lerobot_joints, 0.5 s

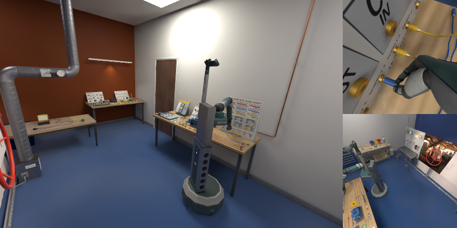R joints -39 77 74 10 116, 543 420 871, 5 73 -68, 34 -65 -68, 0, tips 12 40 123, 16 57 126, 7 45 63. Torso joints 855. Base. Camera -883 -1442 1711, 24 93 -28, 97 -23 5
{"j1.pos": -38.8, "j2.pos": 77.0, "j3.pos": 74.5, "j4.pos": 10.3, "j5.pos": 115.6, "grip.pos": 0, "thumb_x.pos": 11.9, "thumb_y.pos": 40.0, "thumb_z.pos": 123.2, "index_x.pos": 15.7, "index_y.pos": 57.3, "index_z.pos": 126.4, "middle_x.pos": 6.7, "middle_y.pos": 44.9, "middle_z.pos": 63.1, "t1.pos": 854.7, "forward.pos": 0.0, "left.pos": 0.0, "turn_left.pos": 0.0}

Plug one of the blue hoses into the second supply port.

{"j1.pos": -39.1, "j2.pos": 77.5, "j3.pos": 72.6, "j4.pos": 10.2, "j5.pos": 115.7, "grip.pos": 0, "thumb_x.pos": 16.4, "thumb_y.pos": 49.8, "thumb_z.pos": 119.7, "index_x.pos": 19.0, "index_y.pos": 40.4, "index_z.pos": 120.1, "middle_x.pos": 6.6, "middle_y.pos": 44.6, "middle_z.pos": 63.1, "t1.pos": 854.9, "forward.pos": -0.1, "left.pos": 0.0, "turn_left.pos": 0.0}
